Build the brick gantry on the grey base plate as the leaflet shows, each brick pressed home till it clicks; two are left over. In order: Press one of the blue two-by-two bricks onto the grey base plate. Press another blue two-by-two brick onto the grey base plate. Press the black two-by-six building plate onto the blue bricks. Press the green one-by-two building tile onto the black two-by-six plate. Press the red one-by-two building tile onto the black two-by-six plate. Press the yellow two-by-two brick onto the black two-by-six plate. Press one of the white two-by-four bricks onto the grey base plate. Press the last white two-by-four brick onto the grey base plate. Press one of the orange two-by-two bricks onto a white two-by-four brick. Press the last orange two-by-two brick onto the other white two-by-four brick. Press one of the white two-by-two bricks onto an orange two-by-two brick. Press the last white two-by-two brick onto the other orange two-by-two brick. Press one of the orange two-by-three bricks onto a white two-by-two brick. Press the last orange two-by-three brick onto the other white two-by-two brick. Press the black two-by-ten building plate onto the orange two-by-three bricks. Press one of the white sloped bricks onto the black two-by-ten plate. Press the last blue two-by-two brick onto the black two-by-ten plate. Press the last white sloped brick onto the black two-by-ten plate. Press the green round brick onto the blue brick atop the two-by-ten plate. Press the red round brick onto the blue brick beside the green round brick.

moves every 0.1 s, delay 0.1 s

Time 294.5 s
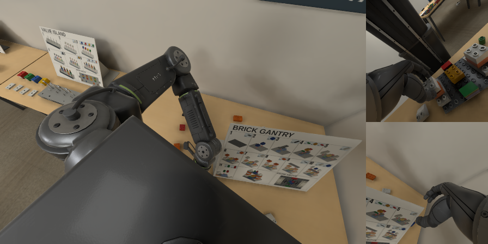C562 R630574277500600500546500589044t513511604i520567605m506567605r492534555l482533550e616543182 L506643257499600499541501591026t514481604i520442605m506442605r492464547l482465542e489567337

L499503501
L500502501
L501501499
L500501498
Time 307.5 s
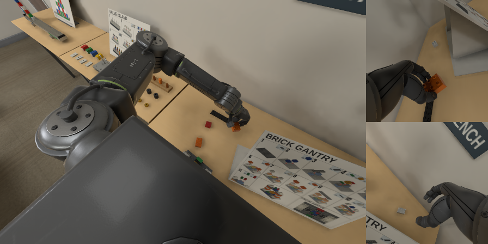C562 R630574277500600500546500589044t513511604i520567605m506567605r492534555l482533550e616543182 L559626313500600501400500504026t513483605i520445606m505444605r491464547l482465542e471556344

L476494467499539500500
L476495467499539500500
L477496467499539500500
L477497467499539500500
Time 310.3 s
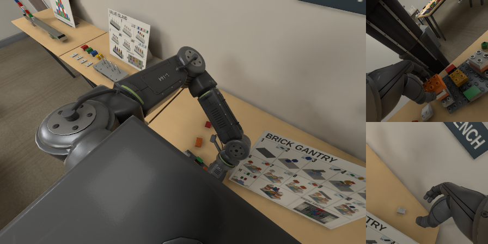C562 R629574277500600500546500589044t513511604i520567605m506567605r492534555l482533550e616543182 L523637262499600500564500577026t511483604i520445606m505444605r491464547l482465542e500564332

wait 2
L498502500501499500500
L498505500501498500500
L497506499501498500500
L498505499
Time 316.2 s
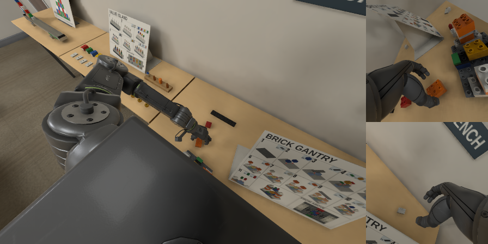C562 R630574277500600500546500589044t513511604i520567605m506567605r492534555l482533550e616543182 L519650303500600501403500524054t512494605i520427605m505427605r492466555l482467550e435574337

hold
hold
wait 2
L499505498500499499500t500498500i499504500m500503500
L498511497t500496500i499506500m500505500e502506499
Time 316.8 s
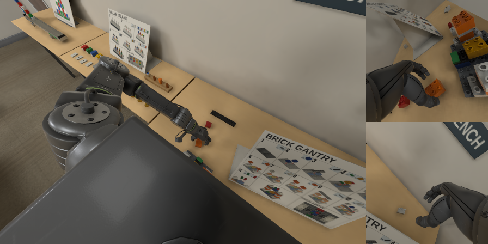C562 R630574277500600500546500589044t513511604i520567605m506567605r492534555l482533550e616543182 L520650303500600500403500524054t512494605i520427605m505427605r492466555l482467550e435575337

L498515496m500505500
L498514498500499500500t500496500i500505500m500505500
L499510499t500496500i500505500m500505500
L500506499t500496500m500505500
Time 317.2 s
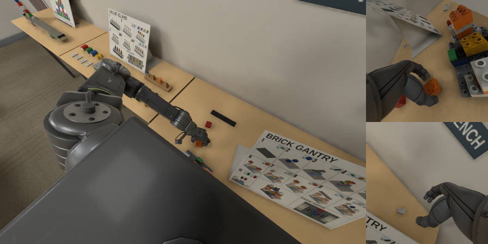C562 R630574277500600500546500589044t513511604i520567605m506567605r492534555l482533550e616543182 L519654302500600500403500522042t512490605i520435605m505434605r492466555l482467550e436577336

L500503499t500496500i500505500m500505500
Lt500496500i500504500m500505500
Lt500496500i500504500m500505500
L499500500t500495500i500504500m500505500
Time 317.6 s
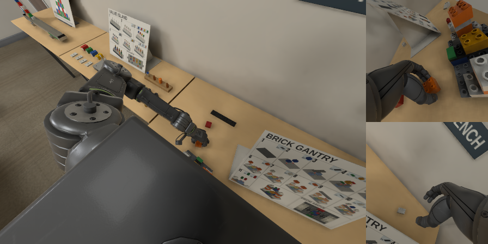C562 R630574277500600500546500589044t513511604i520567605m506567605r492534555l482533550e616543182 L519655302500600500403500522032t512485605i520440605m505440605r492466555l482467550e436578336

Lt500495500i500504500m500505500
Lt500499500i500504500m500501500
Lt500496499i500501500m500502499
Lt501487497i500504499m500505498r500500498l500500498
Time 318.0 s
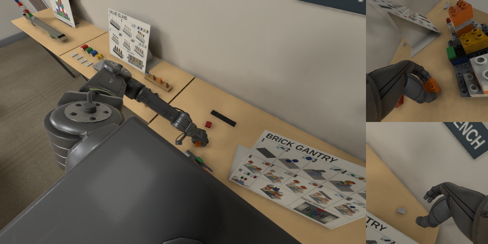C562 R630574277500600500546500589044t513511604i520567605m506567605r492534555l482533550e616543182 L519655302500600500403500522029t512484605i520442605m505442605r492466555l482467550e436577336

Lt502479495i499507498m500509497
Lt502478494i499509497m500510496r500500497l501500498
Lt502478494i499510497m499511496l501499498
Lm499512496r500500498
L499493499r500500498l500500498
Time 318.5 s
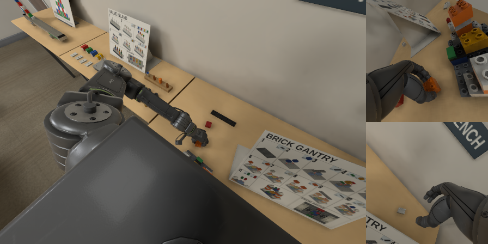C562 R630574277500600500546500589044t513511604i520567605m506567605r492534555l482533550e616543182 L519655302500600500403500522026t513482604i520443605m505443605r492466552l482466547e436577336

L499482499m500511496r500500498l500500498
L499467499
L499451500r500500498l500500498
L499441500500502500500
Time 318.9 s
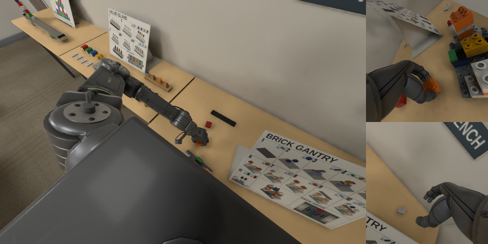C562 R630574277500600500546500589044t513511604i520567605m506567605r492534555l482533550e616543182 L519649302500600500402500522026t513482604i520443605m505443605r492466550l482466545e434573337

L499438499500505500500
L497446497500512500500r500499498l500499499
L494461494499522500500e501464508
L491475491499531500500
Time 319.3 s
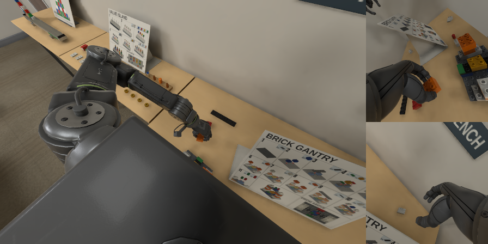C562 R630574277500600500546500589044t513511604i520567605m506567605r492534555l482533550e616543182 L519629302501600501406500533026t513482604i520443605m505443605r492466548l482466544e432562339

L488485489499536500500
L486490487500538500500
L485493486500539500500
L484495485499539500500
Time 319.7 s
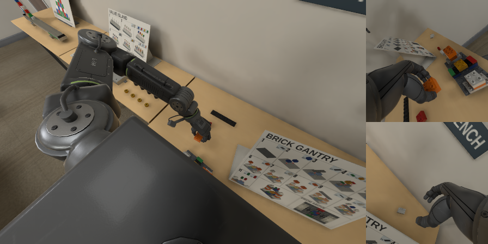C562 R630574277500600500546500589044t513511604i520567605m506567605r492534555l482533550e616543182 L515625298501600501423500564026t513482604i520443605m506443605r492466548l482466543e435555341

L484497485499539500500
L484499485499539500500
L485501485499539500500
L484502485499539500500
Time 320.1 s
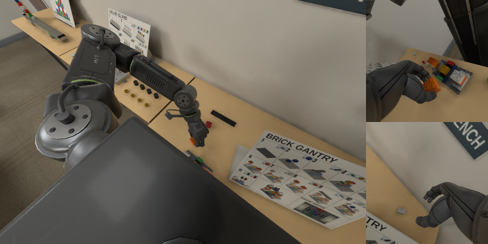C562 R630574277500600500546500589044t513511604i520567605m506567605r492534555l482533550e616543182 L510624293501600500462500593026t513482604i520443605m505443605r492466548l482466543e439555343

L484503484499539500500e528501506
L484504485500539501500e530502506
L485506485500539501500e535504505
L485509486500538501500e535506504
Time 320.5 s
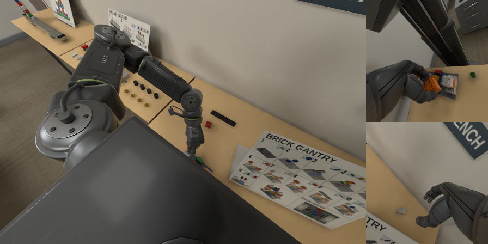C562 R630574277500600500546500589044t513511604i520567605m506567605r492534555l482533550e616543182 L505626289500600499506501600026t513482604i520443605m505443605r492466548l482466543e448556344

L486511487500538500500e537507502
L487513489500537500500e537507501
L490514491500536500500
L493515494500532501500
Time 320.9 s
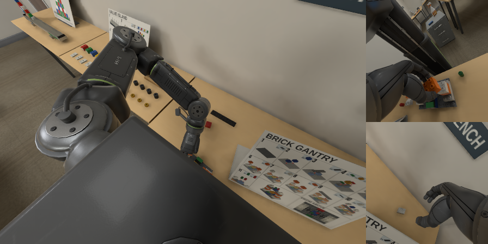C562 R630574277500600500546500589044t513511604i520567605m506567605r492534555l482533550e616543182 L501629285500600499542501591026t513482604i520443605m505443605r492466548l482466543e460558345

L496514496500525500500
L497513497500517500500
L498511499500509500500
L498509500
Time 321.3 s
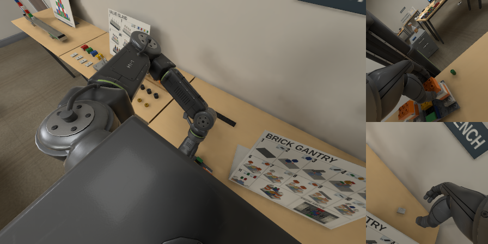C562 R630574277500600500546500589044t513511604i520567605m506567605r492534555l482533550e616543182 L500634284499600499565501576026t513482604i520443605m505443605r492466548l482466543e467561344

L498507500
hold
L499502499
hold
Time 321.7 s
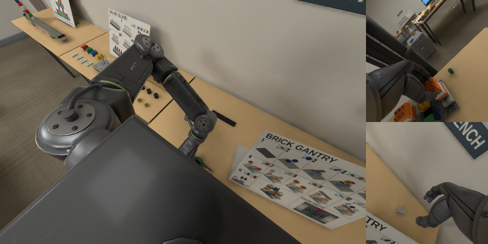C562 R630574277500600500546500589044t513511604i520567605m506567605r492534555l482533550e616543182 L499636284499600499566501575026t513482604i520443605m505443605r492466548l482466543e468562344

hold
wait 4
L499503499499500498500
L499505498
L499506497499500498500
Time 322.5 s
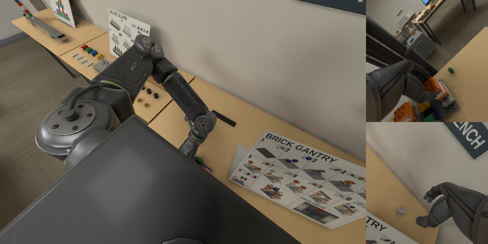C562 R630574277500600500546500589044t513511604i520567605m506567605r492534555l482533550e616543182 L500637283500600498566501575026t513482604i520443605m505443605r492466548l482466543e467563344

L499505498
L499504499
L499503500500500499500
L500502499
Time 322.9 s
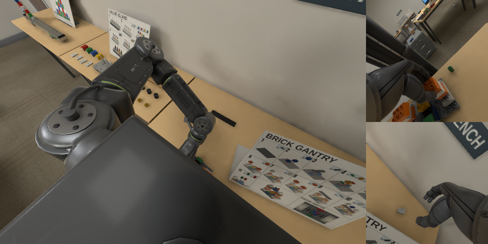C562 R630574277500600500546500589044t513511604i520567605m506567605r492534555l482533550e616543182 L500639283501600498566501575026t513482604i520443605m505443605r492466548l482466543e467564344

L501501498
L500501497
L498501497
L496501498
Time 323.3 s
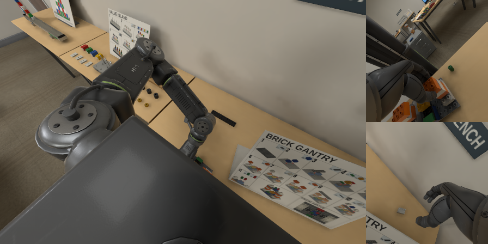C562 R630574277500600500546500589044t513511604i520567605m506567605r492534555l482533550e616543182 L500639283501600498566500575026t513482604i520443605m506443605r492466548l482466543e468564343

L496501500
L497502501
L499502501
L500505501
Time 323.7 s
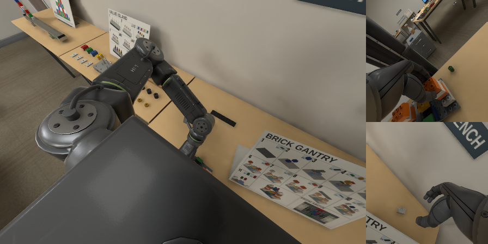C562 R630574277500600500546500589044t513511604i520567605m506567605r492534555l482533550e616543182 L500639283501600498566500575026t513482604i520443605m505443605r492466548l482466543e467564344

L500507501
L499509501
L499510501
hold
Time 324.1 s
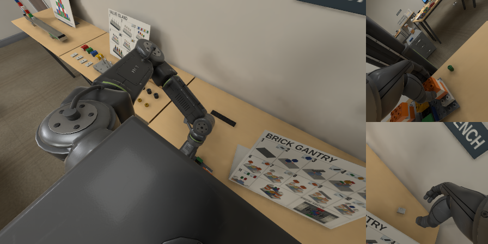C562 R630574277500600500546500589044t513511604i520567605m506567605r492534555l482533550e616543182 L500640283501600498566501575026t513482604i520443605m505443605r492466548l482466543e468565344

L499508501
hold
hold
hold
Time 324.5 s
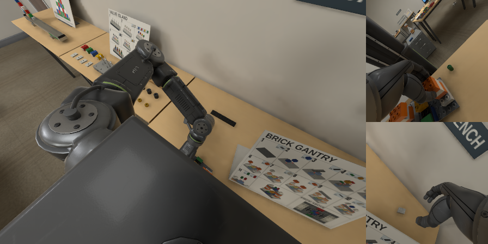C562 R630574277500600500546500589044t513511604i520567605m506567605r492534555l482533550e616543182 L500641283502600498566500575026t513482604i520443605m505443605r492466548l482466543e468565344

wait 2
L499502501t500489498i499505499m500505499
L499500501t500499500i500501500m500501500
Lt500501500i500499500m500499500
Lt500502500i500499500m500499500
L499499500t500502500i500498500m500498500
L499496499t500502500i500497500m500498500
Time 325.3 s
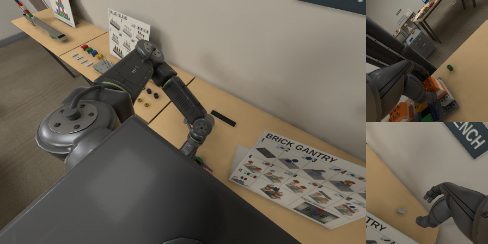C562 R630574277500600500546500589044t513511604i520567605m506567605r492534555l482533550e616543182 L500641283502600498566500575031t513484605i520441605m506441605r492466548l482466543e467565343

L499492499t500506500i500492500m500492500r500500502l500501502e502493501
L499490500t500505500r500501503l501502503
L499489500t500503500l500501504
L499489500r500500505
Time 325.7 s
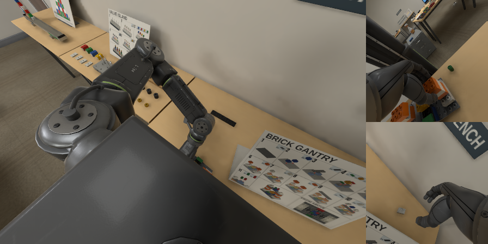C562 R630574277500600500546500589044t513511604i520567605m506567605r492534555l482533550e616543182 L500638283502600498566500575043t513489605i520433605m506433605r492466550l482467546e468563344

Lr500500504l500501502
Ll501501502
Lr500500502l501500501
Ll500500501
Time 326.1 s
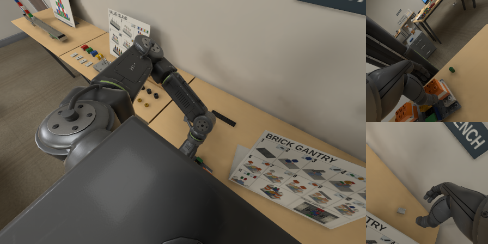C562 R630574277500600500546500589044t513511604i520567605m506567605r492534555l482533550e616543182 L500636283501600498566500575043t513489605i520433605m506433605r492466555l482468549e467562344

hold
Ll500500501
Lt500501500i500498501
Lt500505501i498493502m499508498
Lt500513501i496486501m498522484
Lt500518499i495482498m499528468
Lt500516498i494486497m501521463
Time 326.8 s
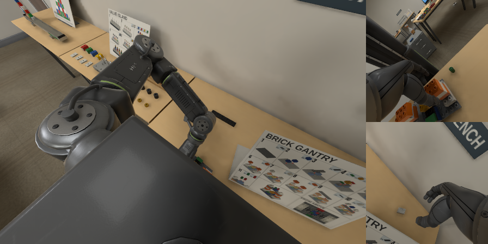C562 R630574277500600500546500589044t513511604i520567605m506567605r492534555l482533550e616543182 L500636283501600498566500575051t512501606i517419606m504454590r492466555l482468550e467562344

Lm501509474
hold
Lm500501495
hold
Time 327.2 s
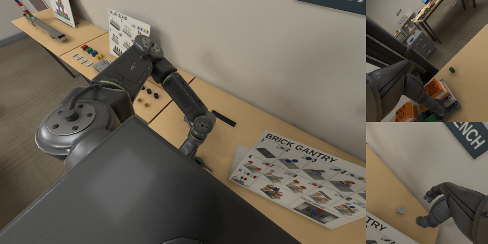C562 R630574277500600500546500589044t513511604i520567605m506567605r492534555l482533550e616543182 L500636283501600498566500575060t512510603i513411604m505463563r492466555l482468550e467562344

hold
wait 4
L501494502500495500500t500493501i500508501
L505489505500489500500t500490499i500513495
L511487512501480501500t500487493i500515489
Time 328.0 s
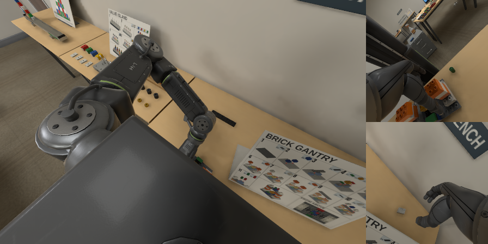C562 R630574277500600500546500589044t513511604i520567605m506567605r492534555l482533550e616543182 L501634284502600498561500579046t513502604i513423603m505464562r492466555l482468550e466561344

L517489518501472501500t500487488i500512487
L522491523502466501500t500490488i500506493
L524493525501463501500t500496493i500504496e479492501
L525495526501462501500t500496497
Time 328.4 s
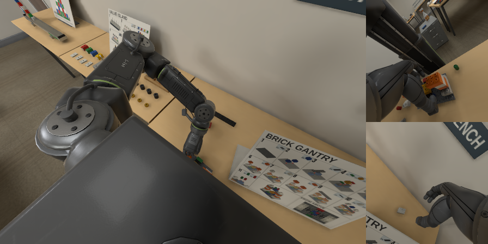C562 R630574277500600500546500589044t513511604i520567605m506567605r492534555l482533550e616543182 L508631291500600500528500596030t513491592i513432592m505464562r492466555l482468550e459559345

L526497527501462502500t500498501i500502499
L526498527501462502500t500499499
L526498527501462502500t500499500i500503500
L526499527501462501500t500494498i501508498m500500498r500500498l500499498
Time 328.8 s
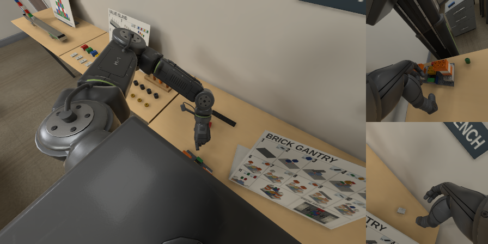C562 R630574277500600500546500589044t513511604i520567605m506567605r492534555l482533550e616543182 L516631299497600501490499600028t513489591i513434591m505464562r492466555l482468550e454558345

L526500527501461501500t500500499i500499500m500500501r500500501l500500501e490495500
L526501527500461501500t500501499m500500501r500500501l500500501
L526501527500462501500m500500501r500500501
L526501527500462501500t500501500
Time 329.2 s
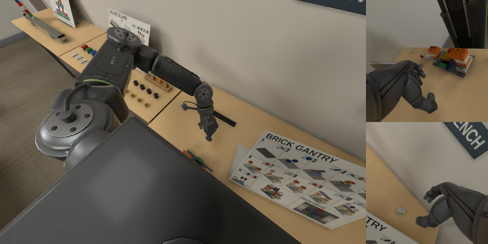C562 R630574277500600500546500589044t513511604i520567605m506567605r492534555l482533550e616543182 L526631309495600499445498583028t513489590i513433591m505464563r492466556l482467550e451557345

L526502527500462501500
L526502527499461501500e506494501
L526503527499462501500
L526504527499462501500
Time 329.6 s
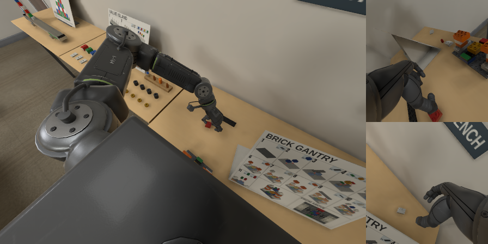C562 R630574277500600500546500589044t513511604i520567605m506567605r492534555l482533550e616543182 L533632317494600496417497556028t513489590i513433591m505464562r492466556l482467550e452555345

L526505526499462501500
L526506526499462501500
L525507526499462501500
L525507525499462500500
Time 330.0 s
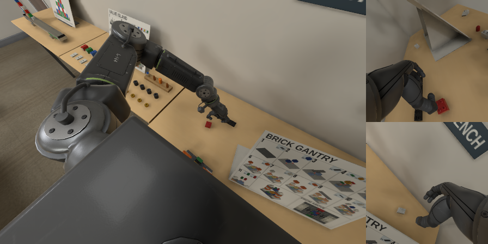C562 R630574277500600500546500589044t513511604i520567605m506567605r492534555l482533550e616543182 L543634327495599491401496512028t513489590i513433591m505464562r492466556l482467550e457554345

L525508525499461500500
L525510525499461500500
L525512526500461500500
L524515525500461499500
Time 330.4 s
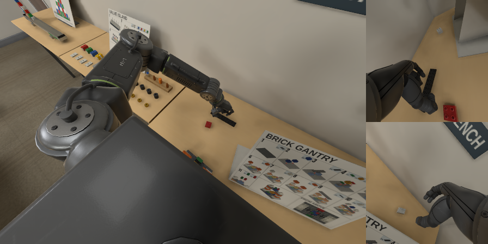C562 R630574277500600500546500589044t513511604i520567605m506567605r492534555l482533550e616543182 L550637334498599488404495474028t513489590i513433591m505464562r492466555l482467550e461561344

L522518523500461499500
L520522520499461499500e524531490
L517526517499463499500e525529489
L512529512500469499500
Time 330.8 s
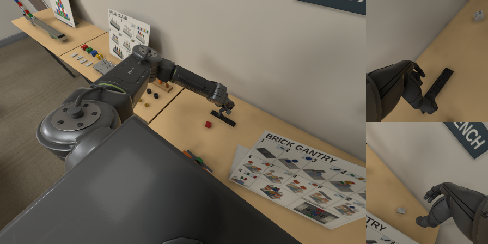C562 R630574277500600500546500589044t513511604i520567605m506567605r492534555l482533550e616543182 L558644341504599486424494436028t513489590i513433591m505464562r492466555l482467550e468571342

L506530506500476499500
L502526502501485499500
L499521500
L499513499
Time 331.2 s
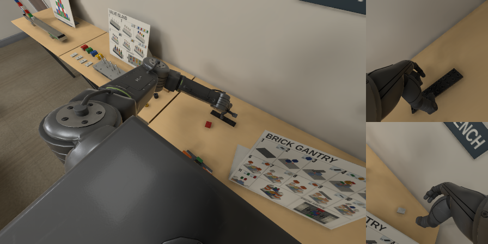C562 R630574277500600500546500589044t513511604i520567605m506567605r492534555l482533550e616543182 L560653343508599487439494421028t513489590i513433591m505464562r492466555l482467550e472578338

hold
hold
hold
hold
L497505500
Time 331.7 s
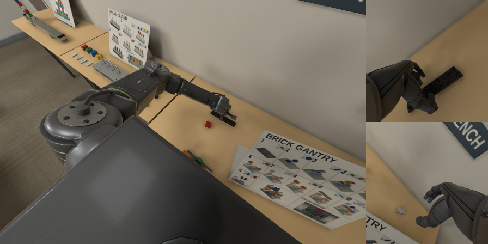C562 R630574277500600500546500589044t513511604i520567605m506567605r492534555l482533550e616543182 L560654343508599488439495421028t513489590i513433591m505464562r492466555l482467550e472579338

L496511500
L496516499500499500500
L497516499
L498514499
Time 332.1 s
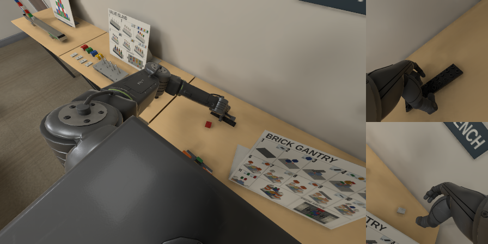C562 R630574277500600500546500589044t513511604i520567605m506567605r492534555l482533550e616543182 L559658343508599488440495420028t513489590i513433591m505464562r492466555l482467550e473581337

L499510499
L499506500
L499504500
hold
